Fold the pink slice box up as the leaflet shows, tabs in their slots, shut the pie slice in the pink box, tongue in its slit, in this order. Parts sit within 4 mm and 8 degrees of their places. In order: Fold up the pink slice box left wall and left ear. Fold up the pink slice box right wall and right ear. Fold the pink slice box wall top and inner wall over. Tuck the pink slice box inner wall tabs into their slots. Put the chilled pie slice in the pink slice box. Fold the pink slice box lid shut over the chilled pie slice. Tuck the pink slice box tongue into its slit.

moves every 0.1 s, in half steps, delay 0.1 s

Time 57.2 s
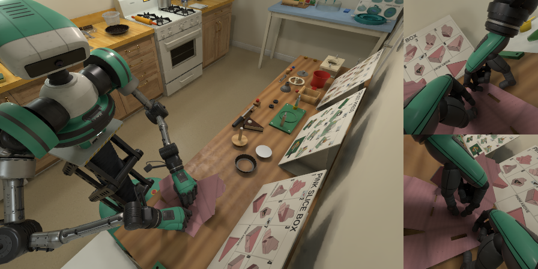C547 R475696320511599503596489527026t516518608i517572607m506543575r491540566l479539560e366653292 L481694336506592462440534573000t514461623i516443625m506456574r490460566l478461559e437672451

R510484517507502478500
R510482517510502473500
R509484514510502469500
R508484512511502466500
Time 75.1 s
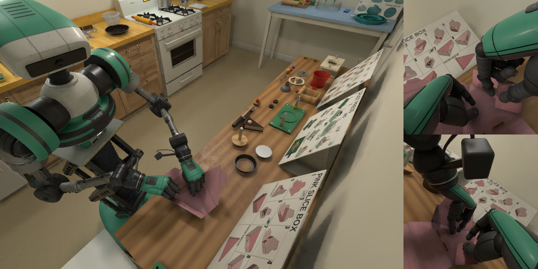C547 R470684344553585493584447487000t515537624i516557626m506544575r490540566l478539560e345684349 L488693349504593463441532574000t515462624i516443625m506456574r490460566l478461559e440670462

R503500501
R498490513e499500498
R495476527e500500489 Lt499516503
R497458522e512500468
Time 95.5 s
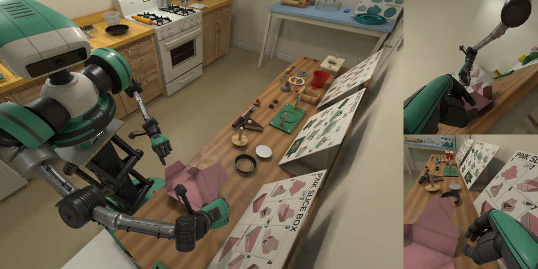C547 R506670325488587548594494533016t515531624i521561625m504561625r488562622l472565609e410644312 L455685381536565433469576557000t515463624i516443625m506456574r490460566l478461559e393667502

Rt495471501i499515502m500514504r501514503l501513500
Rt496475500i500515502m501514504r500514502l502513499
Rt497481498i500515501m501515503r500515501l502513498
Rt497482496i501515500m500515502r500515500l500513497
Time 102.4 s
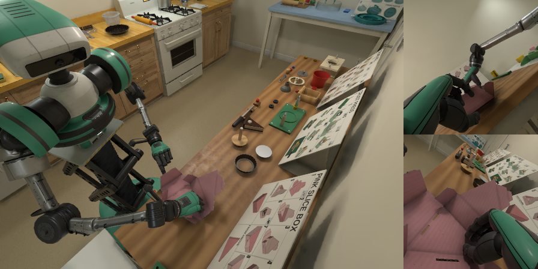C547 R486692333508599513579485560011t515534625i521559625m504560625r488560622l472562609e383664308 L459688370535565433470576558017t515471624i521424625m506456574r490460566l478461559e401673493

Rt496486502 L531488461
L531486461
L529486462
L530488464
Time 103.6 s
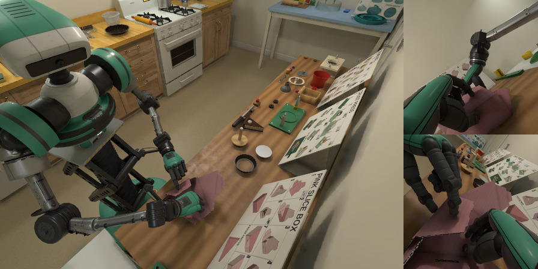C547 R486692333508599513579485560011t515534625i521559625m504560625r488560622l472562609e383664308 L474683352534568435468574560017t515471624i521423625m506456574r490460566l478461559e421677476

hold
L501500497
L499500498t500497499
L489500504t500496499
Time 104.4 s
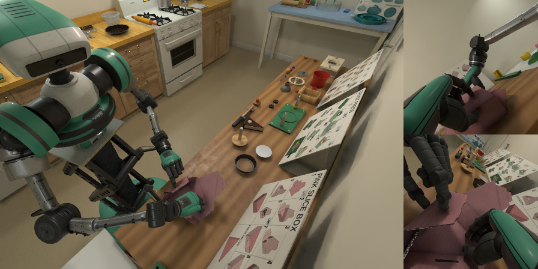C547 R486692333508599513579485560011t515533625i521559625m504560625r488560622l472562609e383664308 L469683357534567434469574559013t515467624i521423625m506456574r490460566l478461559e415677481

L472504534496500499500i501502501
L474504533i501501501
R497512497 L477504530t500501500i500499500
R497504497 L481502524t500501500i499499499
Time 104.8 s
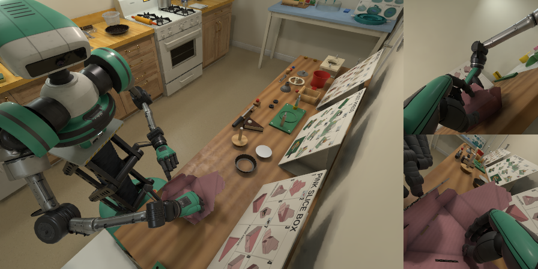C547 R486692333508599513579485560011t515534625i521559625m504560625r488560622l472562609e383664308 L463684364535565433469576558015t514470624i522424626m506456574r490460566l478461559e408676488

R497490497t498489501 L485502518
R499474496 L491500510
R501454497t500500499 L497500503
R503432497t502508499
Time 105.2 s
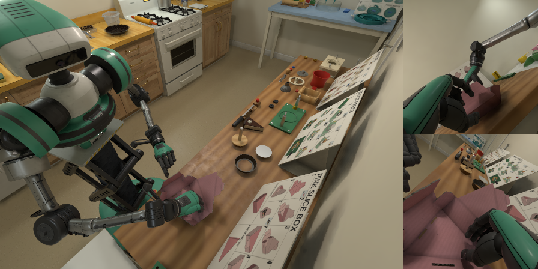C547 R486687333508599513579486560021t513524626i521559625m504560625r488560622l472562609e384663306 L460684366535565433469576558016t514471624i521424625m506456574r490460566l478461559e405675490

R507418491503502501500t502509499
R518426479509508507500t502507499
R527446469518514515500
R530460466524518519500
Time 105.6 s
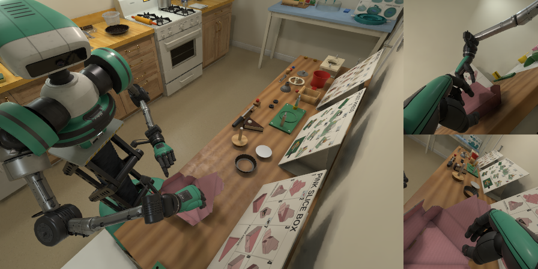C547 R489672329503598520583486554012t515533625i521559625m504560625r488560622l472562609e391657305 L461684366535565433469576558016t514471624i521424625m506456574r490460566l478461559e405675490

R533466463524518519500t500501500
R540484462524518519500
R546502462524518519500
R550512461524520519500
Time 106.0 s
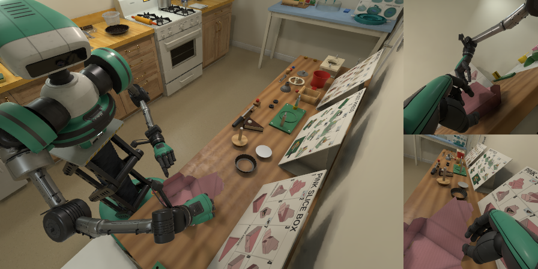C547 R497668322493592538591490541011t515534625i521559625m504560625r488560622l472562609e401650307 L461684366535565433469576558016t514471624i521424625m506456574r490460566l478461559e405675490

R547512464521518518500
R529508479512512510500
R510502492
hold
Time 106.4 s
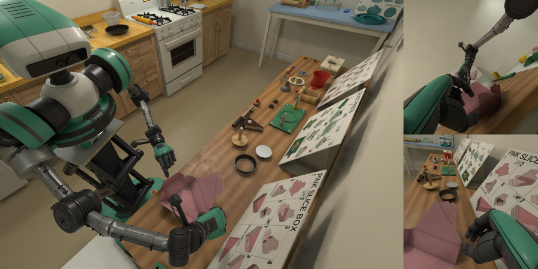C547 R503670317489587548595495532011t515534625i521559625m504560625r488560622l472562609e408643309 L461684366535565433469576558016t514471624i521424625m506456574r490460566l478461559e405675490

hold
hold
Rt499492500i500507500m500508500r500508500l501509500
Rt497480500m501507499r501509500l500513501
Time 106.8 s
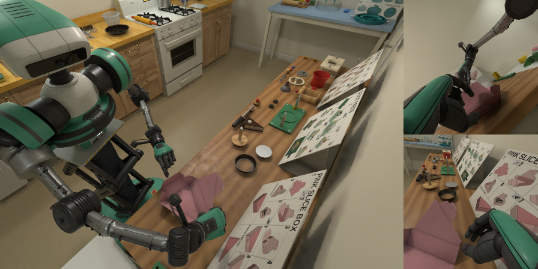C547 R503670317489587548595495532014t515532625i521561625m504562625r488562622l472564610e408643309 L461684366535565433469576558016t514471624i521424625m506456574r490460566l478461559e405675490

Rt495468500i499515502m501511502r501514503l501513500
Rt495472500i500515502m500515504r501514502l502513499
Rt496479498i500515501m500515503r500515502l502513498
Rt497483497i501515500m500515502r499515500l501513497
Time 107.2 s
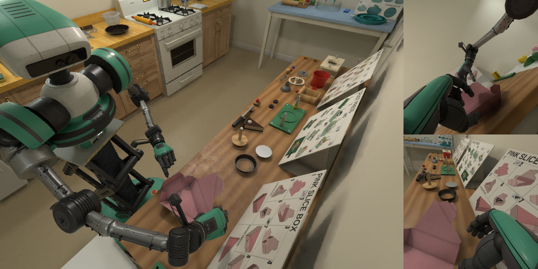C547 R503670317489587548595494532066t509499625i521579627m504579629r489580624l474583609e408643309 L461684366535565433469576558016t514471624i521424625m506456574r490460566l478461559e405675490

Rt498484496i501515499m500515501r499515500l499512497
Rt499487496i501515498m500515500r499515499l498512496
Ri501515497m500516499r499515498l497512495
Ri501515496m500516498r499515496l497511495
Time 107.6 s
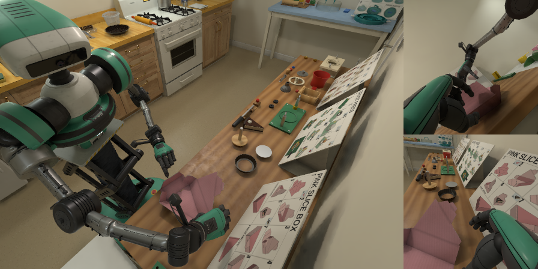C547 R503670317489587548595494532096t507482620i522599625m504599629r487600624l472599604e408643309 L461684366535565433469576558016t514471624i521424625m506456574r490460566l478461559e405675490

Ri501514495m500516497r499515495l498509496
Ri501514494m500515496r499514495l499506497
R498504501i501514493m500515495r499511496l499505496
R492524496504498501500m500513494
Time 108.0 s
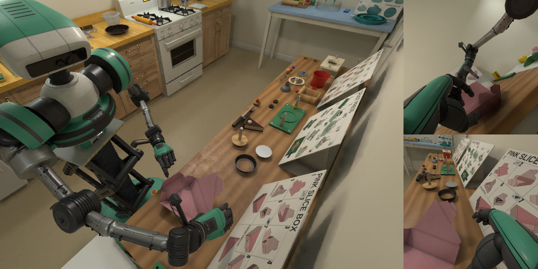C547 R503670317489587548595494532096t507481619i523618618m504619625r486619617l470609600e408643309 L461684366535565433469576558016t514471624i521424625m506456574r490460566l478461559e405675490

R485546493510496503500i500506497m500509495
R482556496510494505500
R482558502510494505500
R481554511510494503500 L501500497499502498500
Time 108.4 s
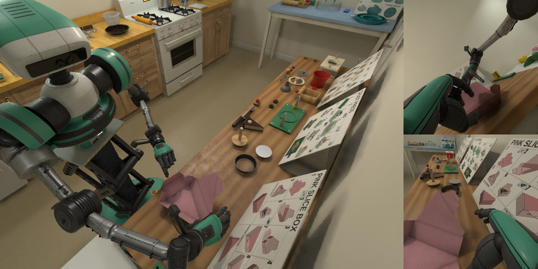C547 R500681317485583553594495535096t507481619i523624615m504628620r486621617l470608600e408645310 L461684366535565433469576558016t514471624i521424625m506456574r490460566l478461559e405675490

R479548518510494503500 L502500493
R483530519510494503500 L503498490
R487512517508496504500 L503498490
R488500515505498502500 L504500492
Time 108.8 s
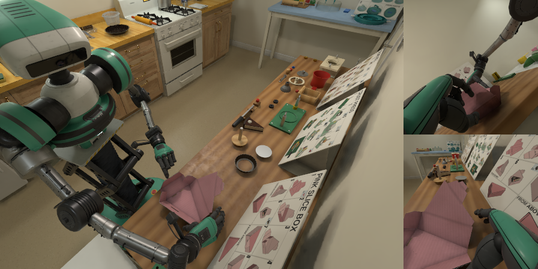C547 R496688321481579558592494538096t507481619i523624615m504628620r486621617l470608600e407649312 L461684364534565432470576558016t514471624i521424625m506456574r490460566l478461559e406675489

R490500512 L504500492500502500500
R494500506
hold
hold
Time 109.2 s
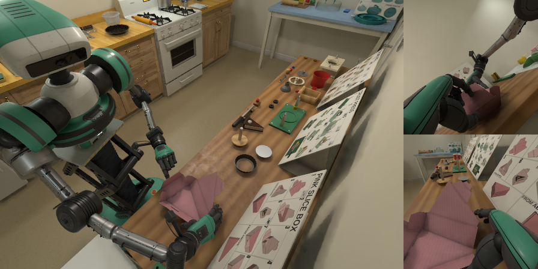C547 R494688322480578559592494538096t507481619i523624615m504628620r486621617l470608600e405651312 L462684363534565432471576558016t514471624i521424625m506456574r490460566l478461559e408675488

Rt500506503i499493504m500490504r501493503l502497502 L500498500
Rt502516504i498486507m500485506r501487505l501491506
Rt503519504i499486506m499485505r501486505l501491505
Rt503516503i500486506m499485504r501489503l501492504
Rt502509501i500485504m500485503r500492501l501495503
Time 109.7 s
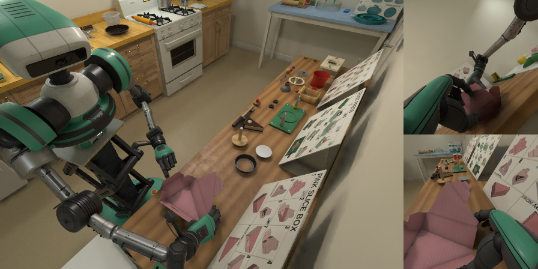C547 R494688322480578559592494538095t510499624i522608623m504610626r487605622l471598605e405651312 L462684363534565432471576558016t514471624i521424625m506456574r490460566l478461559e408675488

Rt498501500i500485504m500488502r500494500l501496502
Rt497496499i500485503m500492500r500495500
Rt499498499i500485502m500495499r500495500
Rt502505500i500485501m500496499r500495499
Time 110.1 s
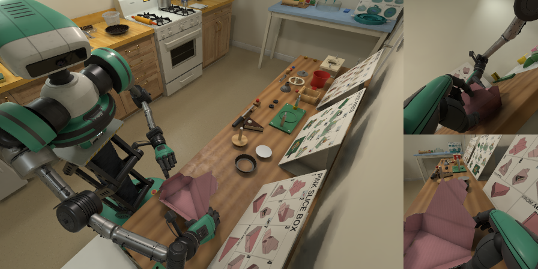C547 R494688322480578559592494538079t508499624i522589627m504596627r487598622l472595607e405651312 L462684363534565432471576558016t514471624i521424625m506456574r490460566l478461559e408675488

Rt504512500i500491500m500496498
Rt506516500m500496498
Rt507517499i500497500
Rt506515499 Li501500501
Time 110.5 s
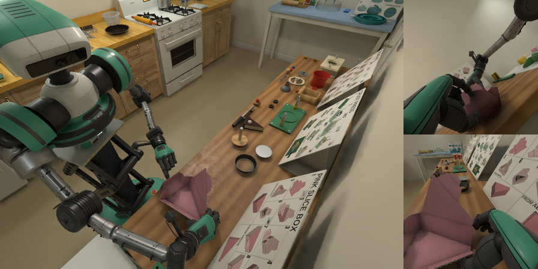C547 R494688322480578559592494538056t514515624i522580627m504591625r487594621l472595607e405651312 L462684363534565432471576558016t514471624i521424625m506456574r490460566l478461559e408675488

Rt503505500
Rt501495501
Rt499485501
Rt497482500 Li499500499
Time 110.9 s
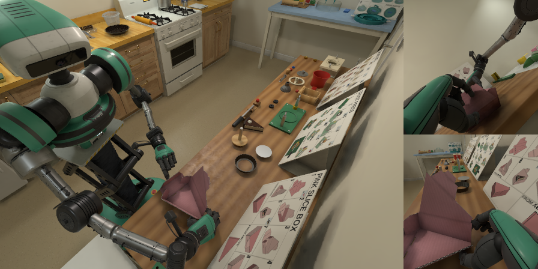C547 R494688322480578559592494538056t517514624i522578627m504591625r487594621l472595607e405651312 L462684363534565432471576558016t514471624i522424626m506456574r490460566l478461559e408675488

Rt496494500
Rt497503500
Rt498506500
Rt499504500
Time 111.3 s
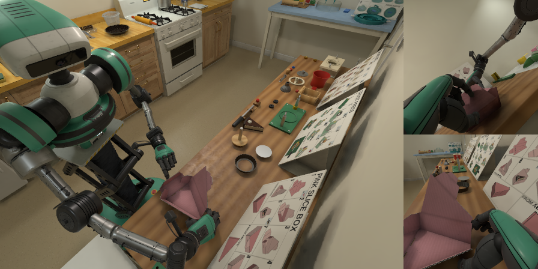C547 R494688322480578559592494538061t513509624i522578627m504591625r487594621l472595607e405651312 L462684363534565432471576558016t514471624i521424625m506456574r490460566l478461559e408675488

hold
R499500503 L504498492500498500500
R497504503 L510498480500496500500
R496506501 L514498474i501499501
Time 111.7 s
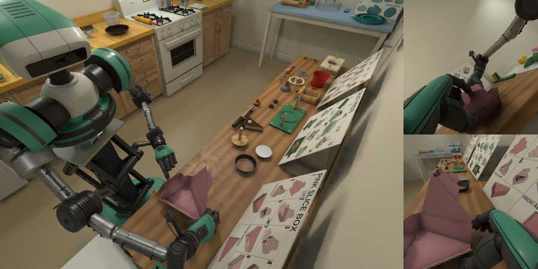C547 R494688323480578559592495538059t512511624i522578627m504591625r487594621l472595607e405651312 L463684361535565432470576558016t514471624i521424625m506456574r490460566l478461559e408677486

R498506501 L515500476
R499504503 L516500479503500501500i501499501
R499506504t501501500 L517500481
R499504503t502502500 L517498481505500502500i500501500
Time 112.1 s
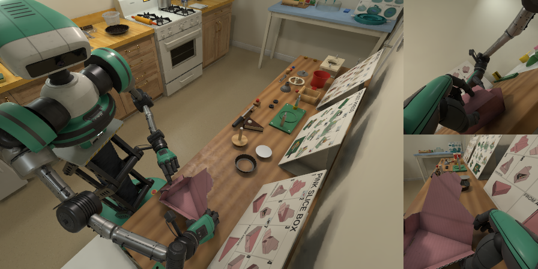C547 R494689323480578559592495538059t512511624i522578627m504591625r487594621l472595607e404652312 L466684357535566433469575558016t514471624i522423626m506456574r490460566l478461559e412678481

Rt503502499 L515500482508500504500i499501499
Rt503502499 L509500488
Rt503501500 L503502497503500501500t500500501
Rt503499500 Lt500501501
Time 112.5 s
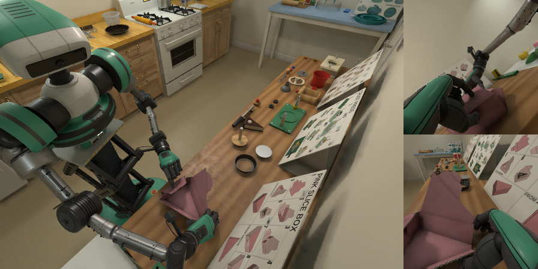C547 R494690323480578559592494538058t514512624i522578627m504591625r487594621l472595607e404652312 L468684354533569436468572561016t514471624i521424625m506456574r490460566l478461559e416678479

Rt503498501
Rt502500501i499495499 Lt501500500
Rt499506501i499488498 Li501500501
Rt500523499 Lt500499499
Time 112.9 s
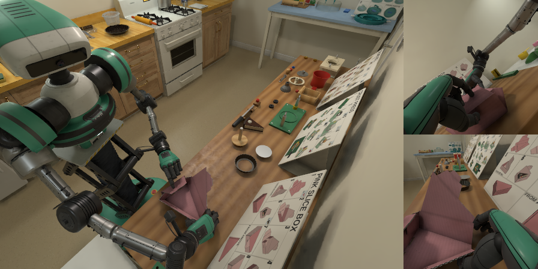C547 R494690323480578559592494538056t516512625i521573626m504591625r487594621l472595607e404652312 L468684354533569436468572561017t515472625i521423625m506456574r490460566l478461559e416678479

Rt501528497i500487497 Li501501501
Rt503528496i500487497 Li500501500
Rt504524494i500488496 Li499502499
Rt504514495i500492497 Li499501498
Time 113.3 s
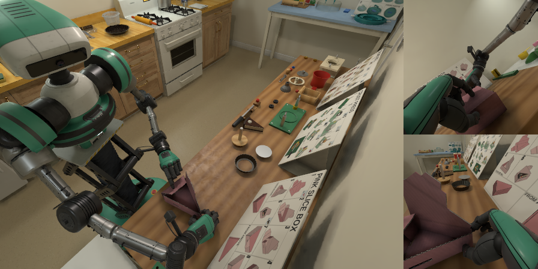C547 R494690323480578559592494538028t516536623i521565625m504591625r487594621l472595607e404652312 L468684354533569436468572561016t515471624i521424626m506456574r490460566l478461559e416678479

Rt502503498i500494498 Li498500498
Rt501493499i499494498 Li499499499
Li499498500
Rt499488502i499504501 Li501498501
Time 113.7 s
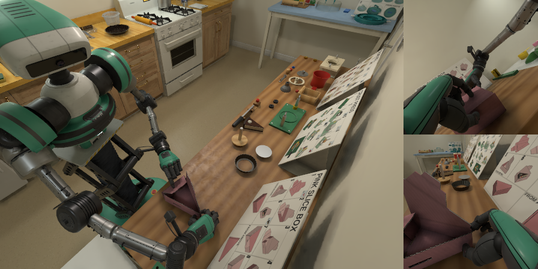C547 R494690323480578559592494538032t516530622i521563624m504591625r487594621l472595607e404652312 L468684354533569436468572561016t515471624i520424624m506456574r490460566l478461559e416678479

Rt499487503i500507502 Li501500501
Ri500508502
Rt500496502i500506502
Rt501504500i501501501 Li501502501
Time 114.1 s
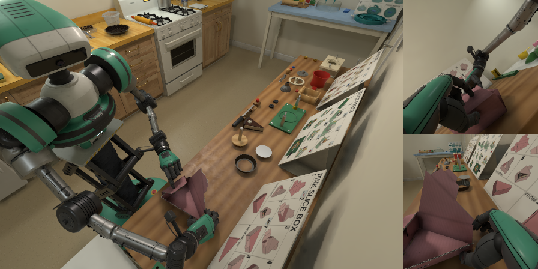C547 R494690323480578559592494538049t515518626i521572626m504591625r487594621l472595607e404652312 L468684354533569436468572561016t515471624i521423625m506456574r490460566l478461559e416678479

Rt501507499i500496499 Lt500500501i501502501
Rt502511497i500493498 Li501502501
Rt502511497i500491498 Li500502500
Rt502511497i500489497 Li499501499
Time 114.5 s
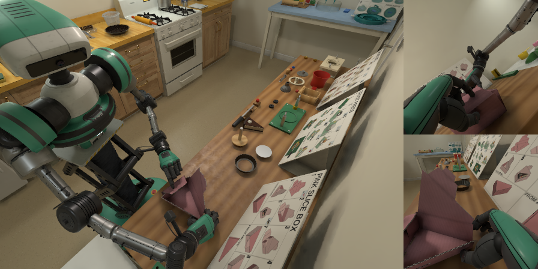C547 R494690323480578559592494538040t516526624i521569626m504591625r487594621l472595607e404652312 L468684354533569436468572561016t514471625i522425626m506456574r490460566l478461559e416678479

Rt503511497i500489497 Lt500500499i498498498
Rt503511497i499491497 Li498496498
Ri499496499
Rt501505499i499501501 Li500499500
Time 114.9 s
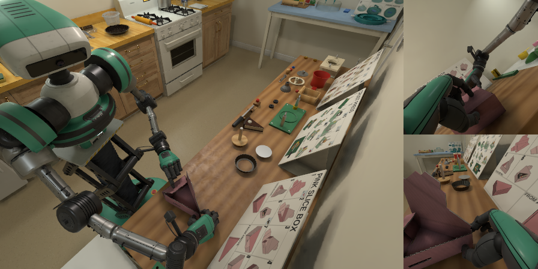C547 R494690323480578559592494538031t517532622i521563624m504591625r487594621l472595607e404652312 L468684354533569436468572561017t515471624i520422624m506456574r490460566l478461559e416678479

Li501501501
Li501502501
Rt498487503i501504500 L500500494503496501500i502503501
Rt497482503i502505500 L502502487506492504500i502505501e499508479
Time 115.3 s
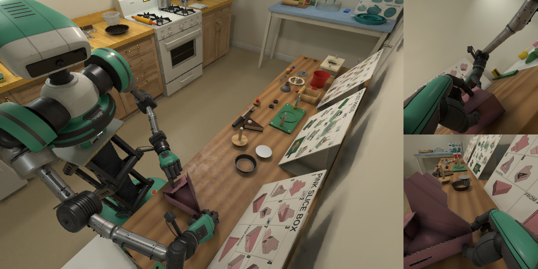C547 R494690323480578559592494538033t517531623i521567625m504591625r487594621l472595607e404652312 L468684354534569437467572561017t515471624i521423625m506456574r490460566l478461559e416678478

Rt497480503i502505500 L503504484510494505500i501503501e512506479
Rt499491501 L505506485513498506500t500500501
Rt501505500i500498500 L503504490i498499500
Rt502512499i499496500 Li497498499
